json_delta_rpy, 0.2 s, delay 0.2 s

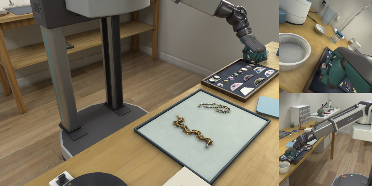R 590 417 771, 4 1 -100, 100 1 4, 0, tips 18 33 104, 18 63 105, 7 32 70, -8 28 64, -17 31 56. Base. Camera 973 -639 1234, -62 57 -53, 67 74 0

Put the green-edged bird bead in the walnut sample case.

{"arm": {"position": {"x": -1.3, "y": -2.6, "z": -1.7}, "rotation": {"roll": -0.2, "pitch": 0.1, "yaw": 0.2}}}
